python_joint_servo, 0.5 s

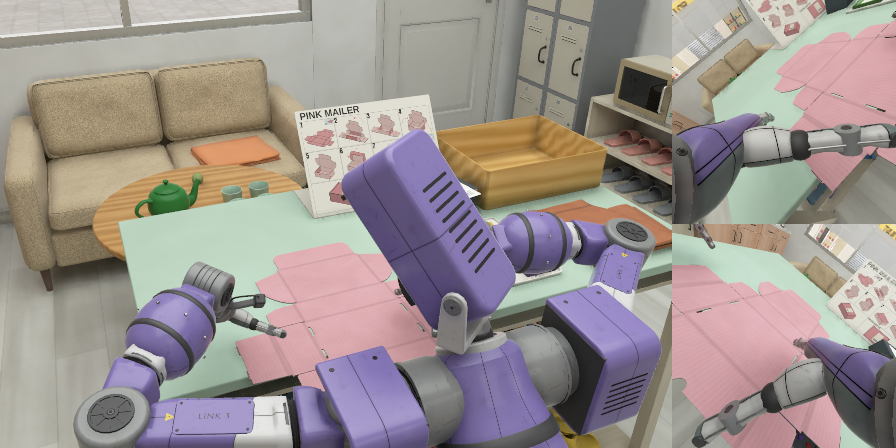R joints 131 58 -81 138 72 -84 69, 434 -125 874, -11 0 -99, 97 22 -11, 96, tips 74 -28 100, 26 141 100, 4 151 105, -17 142 99. L joints 135 79 -88 121 83 -69 30, 489 278 873, -10 1 -99, -96 27 10, 96, tips 114 11 58, 26 -141 100, 4 -151 105, -17 -142 100. Torso joints 255. Base. Camera -485 450 1679, 81 -32 -48, -37 -93 -1
right.servo_j([2.285, 1.006, -1.420, 2.415, 1.260, -1.464, 1.205])
right.gripper.move(0.096)
right.move_thumb(0.074, -0.028, 0.100)
right.move_index(0.026, 0.141, 0.100)
right.move_middle(0.004, 0.151, 0.105)
right.move_ring(-0.017, 0.142, 0.099)
left.servo_j([2.357, 1.374, -1.541, 2.119, 1.441, -1.212, 0.518])
left.gripper.move(0.096)
left.move_thumb(0.114, 0.011, 0.058)
left.move_index(0.026, -0.141, 0.100)
left.move_middle(0.004, -0.151, 0.105)
left.move_ring(-0.017, -0.142, 0.100)
torso.move(0.255)
base.move(0.000, 0.000, 0.000)

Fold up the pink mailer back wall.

right.servo_j([2.143, 1.186, -1.453, 2.464, 1.335, -1.000, 0.488])
right.move_thumb(0.095, -0.024, 0.083)
right.move_index(0.026, 0.144, 0.096)
right.move_middle(0.004, 0.150, 0.105)
right.move_ring(-0.017, 0.142, 0.100)
left.servo_j([2.177, 1.259, -1.520, 1.692, 1.878, -0.957, -0.444])
left.move_thumb(0.120, 0.003, 0.039)
left.move_index(0.026, -0.142, 0.099)
left.move_middle(0.004, -0.150, 0.105)
